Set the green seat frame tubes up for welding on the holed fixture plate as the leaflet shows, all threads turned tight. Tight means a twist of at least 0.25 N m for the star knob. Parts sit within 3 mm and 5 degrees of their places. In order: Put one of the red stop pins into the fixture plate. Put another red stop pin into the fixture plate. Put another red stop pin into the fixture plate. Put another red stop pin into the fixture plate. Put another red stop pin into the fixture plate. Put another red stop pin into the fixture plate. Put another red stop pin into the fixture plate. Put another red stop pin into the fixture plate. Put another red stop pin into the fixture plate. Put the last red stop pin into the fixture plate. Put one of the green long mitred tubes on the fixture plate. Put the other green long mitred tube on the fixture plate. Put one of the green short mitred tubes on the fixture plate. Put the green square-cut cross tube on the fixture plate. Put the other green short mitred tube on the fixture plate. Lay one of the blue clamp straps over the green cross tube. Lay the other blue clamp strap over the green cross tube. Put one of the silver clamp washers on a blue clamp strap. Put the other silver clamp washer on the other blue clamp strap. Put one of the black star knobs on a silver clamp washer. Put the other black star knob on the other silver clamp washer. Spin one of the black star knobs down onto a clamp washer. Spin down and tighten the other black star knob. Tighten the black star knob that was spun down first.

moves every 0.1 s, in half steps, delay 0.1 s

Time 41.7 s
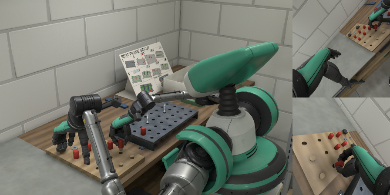C523 R475681552500600500401500513015t516532624i524561625m505563625r490540563l479539557e569644597 L451635459500600500562500422096t515512623i521394624m504394625r487393622l472396602e498637381

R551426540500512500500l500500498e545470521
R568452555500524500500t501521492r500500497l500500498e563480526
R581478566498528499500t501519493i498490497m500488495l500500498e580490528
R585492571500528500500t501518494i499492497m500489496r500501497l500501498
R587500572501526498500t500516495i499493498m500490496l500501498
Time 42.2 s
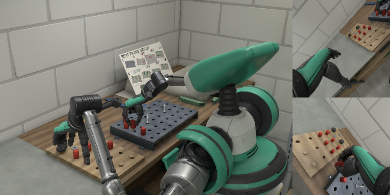C523 R489665564499600500404499527015t516532624i523560625m506563625r490540559l479540554e583637603 L451635459500600500562500422096t515512623i521394624m504394625r487393622l472396602e498637381

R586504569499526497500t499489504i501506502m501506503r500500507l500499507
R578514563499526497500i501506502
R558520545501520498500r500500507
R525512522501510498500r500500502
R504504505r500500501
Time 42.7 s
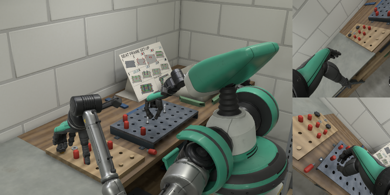C523 R510667580499600500412499548010t515534624i524560625m507560625r490540565l478539559e608637605 L451635459500600500562500422096t515512623i521394624m504394625r487393622l472396602e498637381

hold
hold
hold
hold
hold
